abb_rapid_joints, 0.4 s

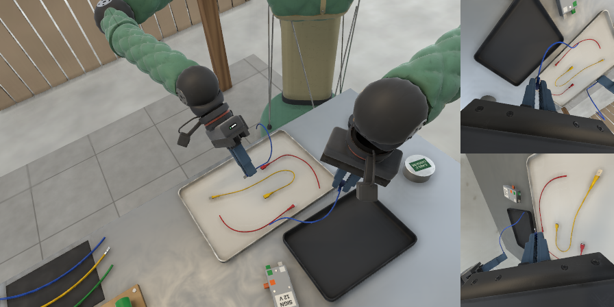R joints 81 41 -81 93 -98 51 -88, 938 -94 114, 44 52 -73, -47 -56 -68, 4. L joints 91 23 -85 64 98 -92 24, 975 95 148, -8 -16 -98, -28 -94 18, 9. Torso joints 604. Camera 1321 27 671, -59 -24 -77, -20 97 -15
T_ROB_R: MoveAbsJ [81.4,40.8,-81.2,92.9,-98.4,50.5,-88.0], vmax, fine, tool0;
T_ROB_R: g_MoveTo 3.6;
T_ROB_L: MoveAbsJ [91.0,23.3,-85.4,63.7,98.5,-92.0,24.4], vmax, fine, tool0;
T_ROB_L: g_MoveTo 9.0;
Set_torso [603.6];

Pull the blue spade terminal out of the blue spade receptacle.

T_ROB_R: MoveAbsJ [81.5,37.9,-83.0,89.0,-98.7,53.8,-87.4], vmax, fine, tool0;
T_ROB_R: g_MoveTo 0.3;
T_ROB_L: MoveAbsJ [90.8,28.8,-88.8,71.2,90.4,-91.5,33.1], vmax, fine, tool0;
T_ROB_L: g_MoveTo 0.3;
Set_torso [609.5];
